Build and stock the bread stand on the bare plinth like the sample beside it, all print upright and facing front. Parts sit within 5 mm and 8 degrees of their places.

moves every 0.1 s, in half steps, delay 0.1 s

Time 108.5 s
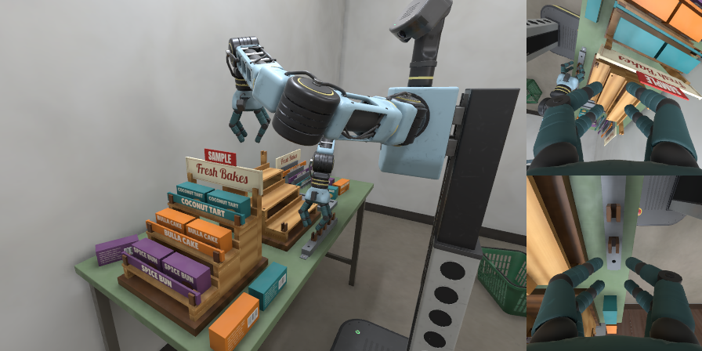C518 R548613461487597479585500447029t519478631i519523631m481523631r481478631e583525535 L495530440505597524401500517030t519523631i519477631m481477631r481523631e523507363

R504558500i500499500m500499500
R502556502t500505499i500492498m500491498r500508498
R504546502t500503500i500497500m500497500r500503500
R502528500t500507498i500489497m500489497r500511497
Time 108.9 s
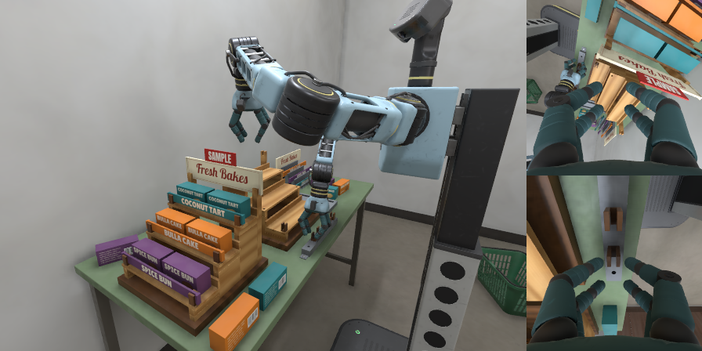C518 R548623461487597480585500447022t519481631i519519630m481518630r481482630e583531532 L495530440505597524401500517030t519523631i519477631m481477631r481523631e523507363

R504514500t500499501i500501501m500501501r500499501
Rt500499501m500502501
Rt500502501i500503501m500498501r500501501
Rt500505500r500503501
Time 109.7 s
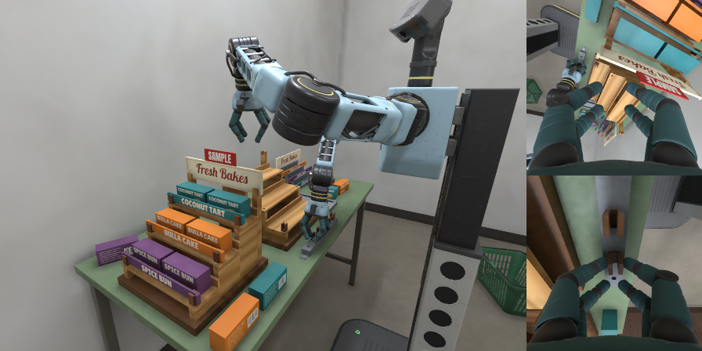C518 R548625461487597480585500447017t519486631i519519631m481513631r481487631e583533532 L495530440505597524401500517030t519523631i519477631m481477631r481523631e523507363

Rt500522487i500466481m500469480r500531480
Rt500523487i500466480m500472481r500528481
Ri500467481m500475483r500525483
hold
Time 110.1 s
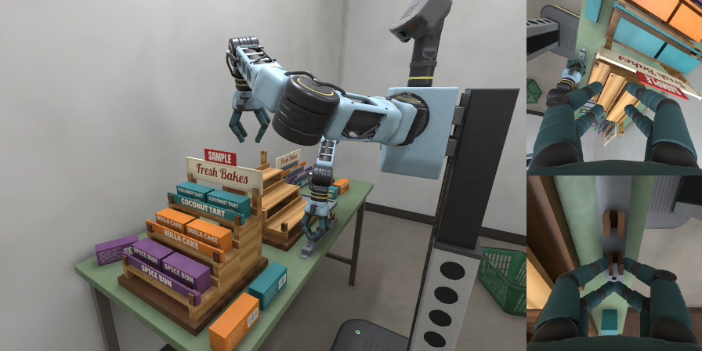C518 R548625461487597480585500447011t519488630i519515630m481505627r481495627e583533532 L495530440505597524401500517030t519523631i519477631m481477631r481523631e523507363

Rm500475483r500525483
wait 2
R502482500
R502464500
R502440500e498460514
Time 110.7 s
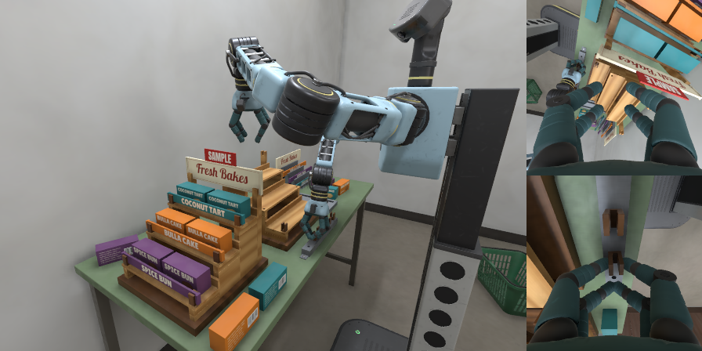C518 R548624461487597480585500447011t519488630i519515630m481504627r481495627e583532532 L495530440505597524401500517030t519523631i519477631m481477631r481523631e523507363

R504424504e500450520
R508420522498500500500e510448534
R512426546498500498500e524448552
R518442584498500496500e546452576
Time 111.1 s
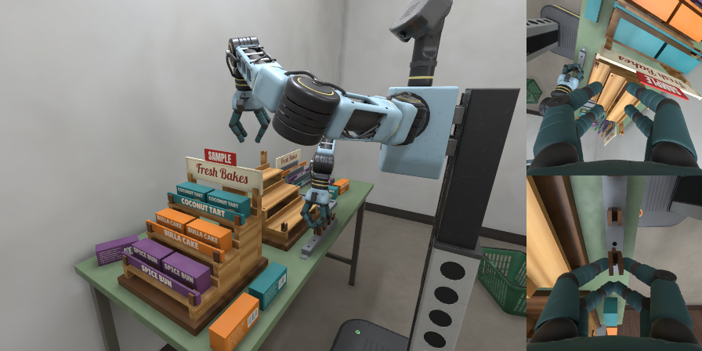C518 R549612462487597480585500447011t519488630i519516630m481504627r481495627e584525535 L495530440505597524401500517030t519523631i519477631m481477631r481523631e523507363

R527456618498500496500e568458592
R531472644496502496500t500522489i500466480e590464602
R533484656496502496500e602468598
R529490662
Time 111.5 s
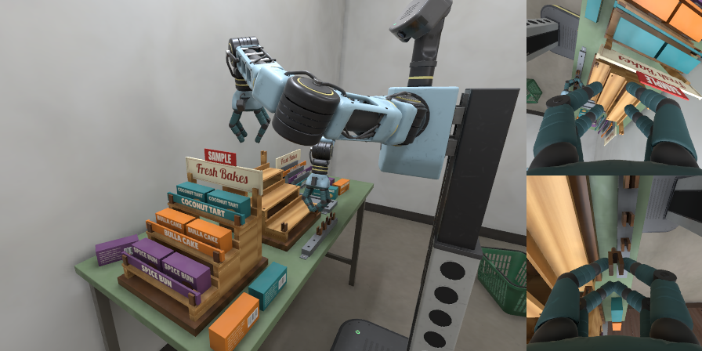C518 R553605484489597478584498446011t519488630i519515630m481504627r481495627e598517553 L495530440505597524401500517030t519523631i519477631m481477631r481523631e523507363

R525494662498500496500
R521496652498500496500
R521502638498500496500
R518510608
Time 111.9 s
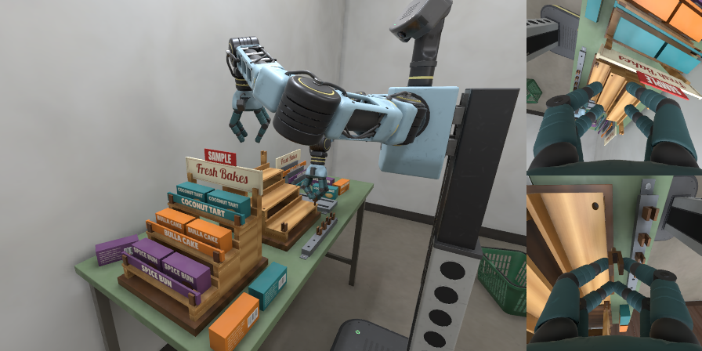C518 R556604506490597477584496446011t519488630i519515630m481504627r481495627e611515562 L495530440505597524401500517030t519523631i519477631m481477631r481523631e523507363

R514518576
R508516544500500498500
hold
Rt500521489i500467480m500476484r500524484
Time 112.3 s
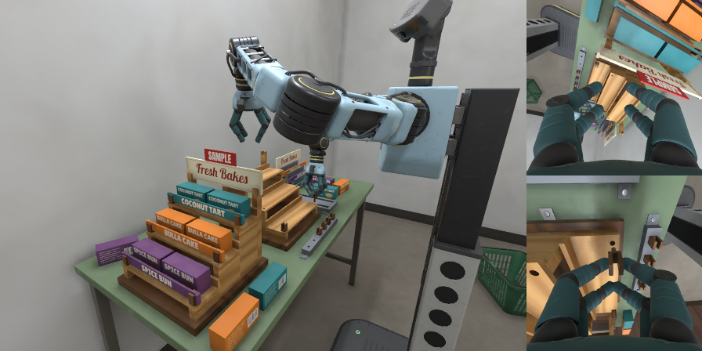C518 R558606519491597476584494446011t519488630i519515630m481504627r481495627e620516566 L495530440505597524401500517030t519523631i519477631m481477631r481523631e523507363

hold
hold
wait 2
R502502500
R502506500502502500500
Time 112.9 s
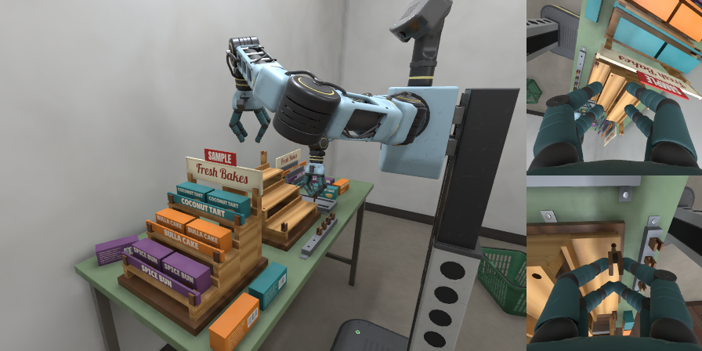C518 R558607519491597476584494446011t519488630i519515630m481504627r481495627e620516566 L495530440505597524401500517030t519523631i519477631m481477631r481523631e523507363

R504510498
R504512498
R504514500
R502514500
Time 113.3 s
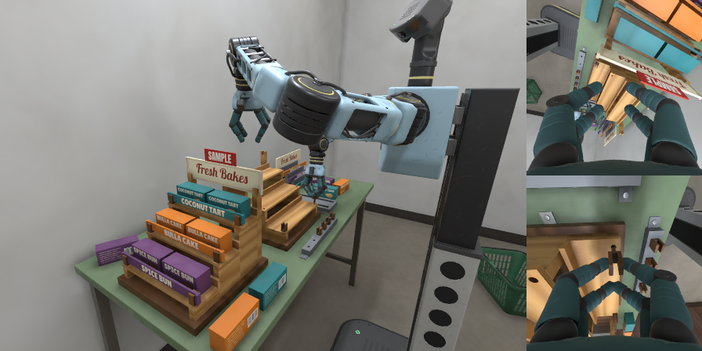C518 R558608519491597477584494446011t519488630i519515630m481504627r481495627e620517566 L495530440505597524401500517030t519523631i519477631m481477631r481523631e523507363

R502514500
R502512500
R502512500e490502496
R502512500
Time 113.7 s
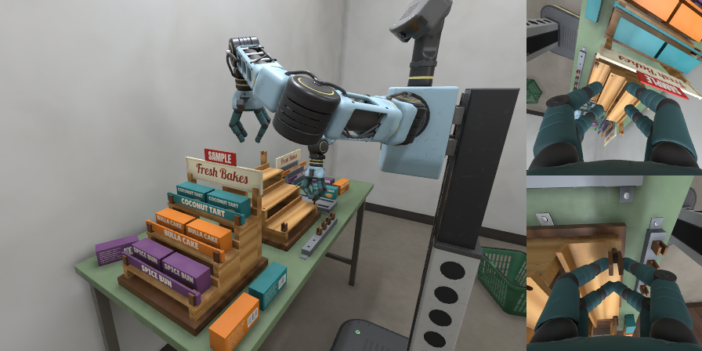C518 R558611519491597477584494445011t519488630i519515630m481504627r481495627e619518565 L495530440505597524401500517030t519523631i519477631m481477631r481523631e523507363

R500512500
R500512500
R502512500
R502512500
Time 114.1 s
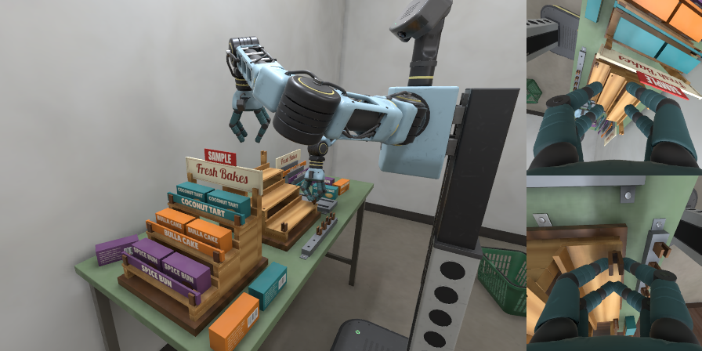C518 R557613519491597477584494445011t519488630i519515630m481504627r481495627e618518565 L495530440505597524401500517030t519523631i519477631m481477631r481523631e523507363

R502512500
hold
R502504500
hold
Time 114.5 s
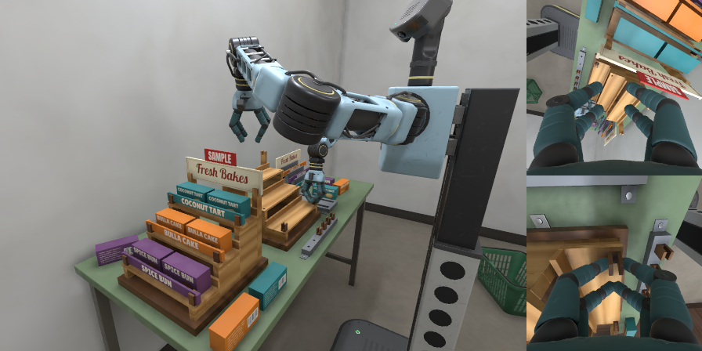C518 R557615519491597477584494445011t519488630i519515630m481504627r481495627e617519565 L495530440505597524401500517030t519523631i519477631m481477631r481523631e523507363

hold
Rt500516493i500473486m500481489r500519489
Rt500506498i500490497m500493497r500507497
Rt500499500i500501500m500501500r500499500
Rt500497500i500503500m500503500r500497500
Rt500495500i500505500m500505500r500495500
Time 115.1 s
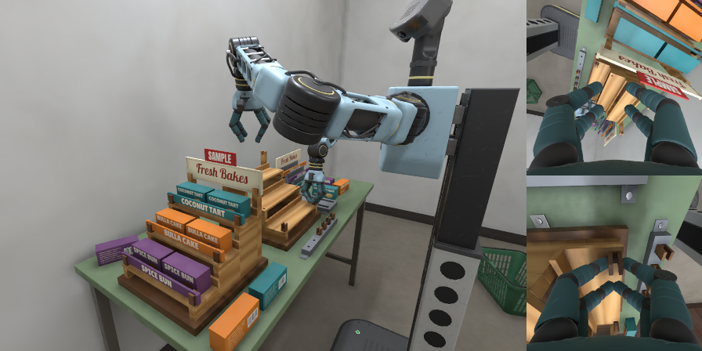C518 R557615519491597477584494445015t519486630i519517630m481506628r481493628e617519565 L495530440505597524401500517030t519523631i519477631m481477631r481523631e523507363

Rt500492500i500507500m500511501r500490501
Ri500507500m500512502r500489502
Ri500501501m500511503r500490503
R502496500t500499501m500507502
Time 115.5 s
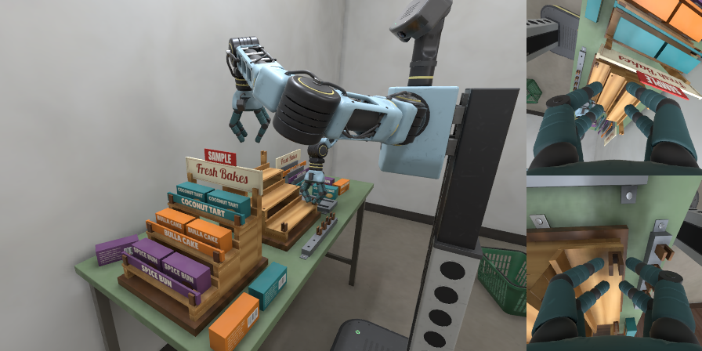C518 R557615519491597477584494445029t519479630i519524630m481516629r481484629e617519565 L495530440505597524401500517030t519523631i519477631m481477631r481523631e523507363

R502482500r500496501
R502464498t500500501i500499500m500503501r500497501
R502444494498500502500
R502434482496500504500i500501500
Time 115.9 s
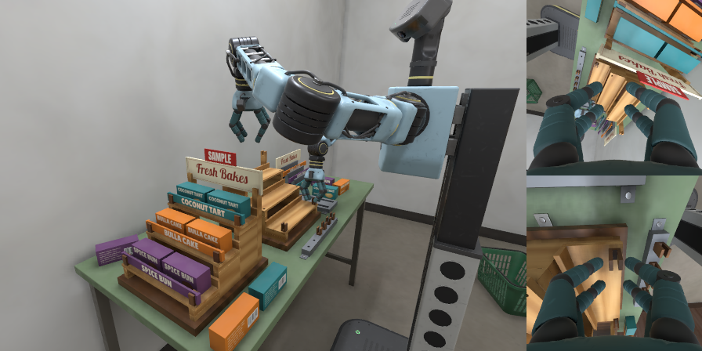C518 R557611519491597477584494445028t519478631i519522631m481521631r481479631e618518565 L495530440505597524401500517030t519523631i519477631m481477631r481523631e523507363

R500438456494498506500r500499500e504476504
R498452424492498508500e484480494
R495474388490498512500
R495496362488500512500
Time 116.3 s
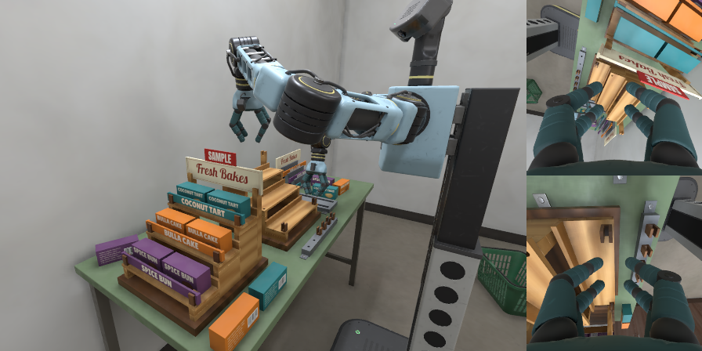C518 R557602511488596474584496446028t519478631i519522631m481522631r481478631e619514565 L495530440505597524401500517030t519523631i519477631m481477631r481523631e523506363

R497518346486500514500
R499532344486500514500
R501538356486500514500
R501536376488500512500
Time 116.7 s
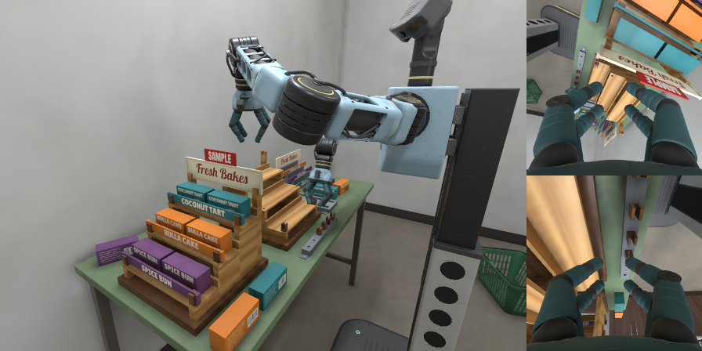C518 R556605487481593468584499446028t519478632i519523631m481522631r481478631e609518560 L495530440505597524401500517030t519523631i519477631m481477631r481523631e523507363

R504532412
R504530444494500506500
R504522470
hold
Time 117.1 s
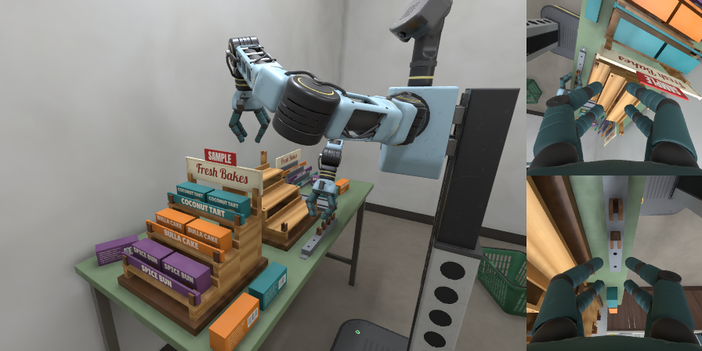C518 R556610473477591464584500446028t519478632i519523631m481522631r481478631e600526554 L495530440505597524401500517030t519523631i519477631m481477631r481523631e523507363

hold
hold
R502500500
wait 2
R502514500
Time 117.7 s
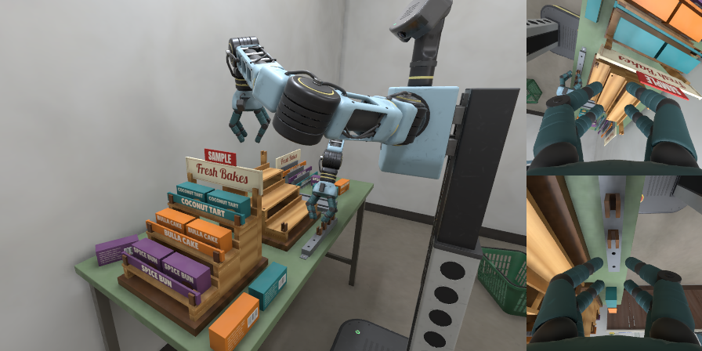C518 R556611472477590463584500446028t519478632i519523631m481522631r481478631e600528553 L495530440505597524401500517030t519523631i519477631m481477631r481523631e523507363

R502530502
R502548502
R502560502t500501500i500499500m500499500r500501500
R504558500t500505498i500493498m500493498r500507498
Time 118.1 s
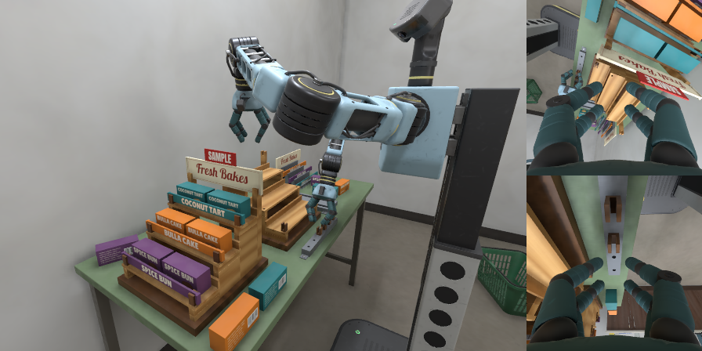C518 R555615472477590463584500446028t519478632i519523631m481522631r481478631e600531552 L495530440505597524401500517030t519523631i519477631m481477631r481523631e523507363

R502546500500500502500t500502500i500497500m500498500r500503500
R502528502t500505498i500493498m500493498r500507498
Rt500499500i500500501m500500501r500500501
Ri500501501m500501501r500499501
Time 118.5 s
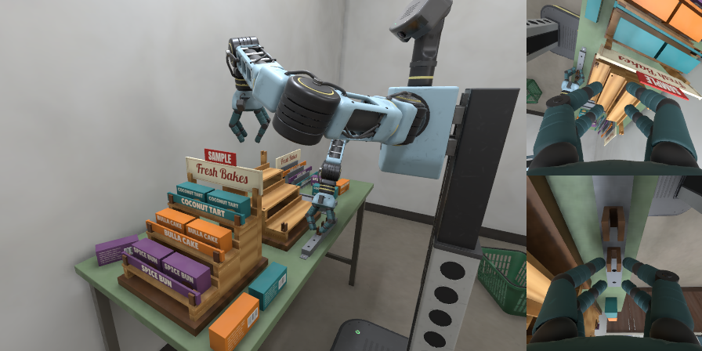C518 R555624472476590463584500446021t519481631i519518630m481518631r481482630e600536550 L495530440505597524401500517030t519523631i519477631m481477631r481523631e523507363

R504502500t500503501i500497501m500497501r500503501
Rt500503501
Rt500504501i500495500m500495500r500505500
Rt500505500i500495500m500495500r500505500
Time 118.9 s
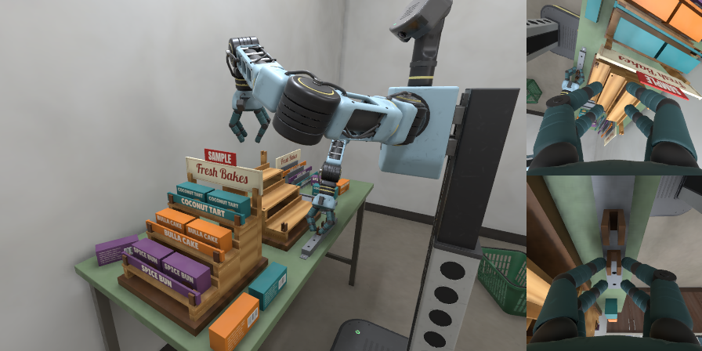C518 R555624472476590463584500446017t519483631i519516631m481516631r481484631e600536550 L495530440505597524401500517030t519523631i519477631m481477631r481523631e523507363

R502498500t500509496i500486494m500486494r500514494
Rt500519490i500472484m500474485r500526485
Rt500522487i500466478m500470480r500530480
Rt500520490i500469481m500478486r500522486
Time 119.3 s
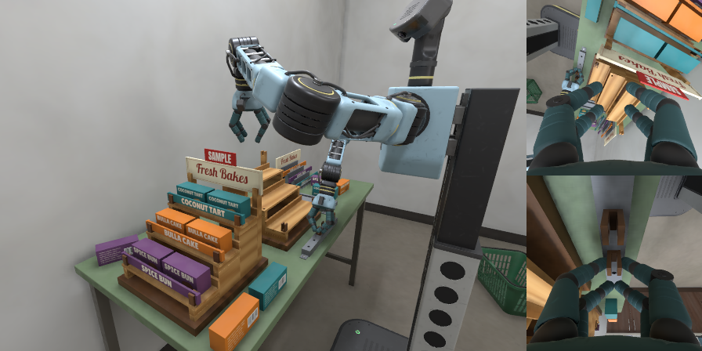C518 R555624472476590463584500446012t519486630i519514631m481506628r481494628e600536550 L495530440505597524401500517030t519523631i519477631m481477631r481523631e523507363

Rt500522489i500466479m500476484r500524484
Rt500523488i500464476m500474482r500526482
Rt500524488i500463476m500473481
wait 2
R502484500
R502466500e494472506
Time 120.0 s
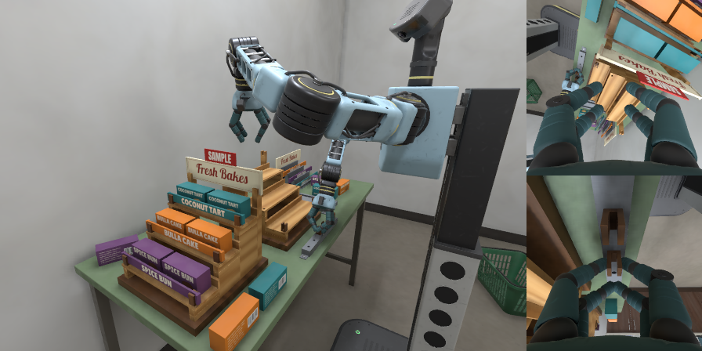C518 R555624472476590463584500446011t519486630i519514631m481505627r481495627e600536550 L495530440505597524401500517030t519523631i519477631m481477631r481523631e523507363

R502440500t500523488i500464476m500474482e496458512
R498424502
R482414500
R460414500
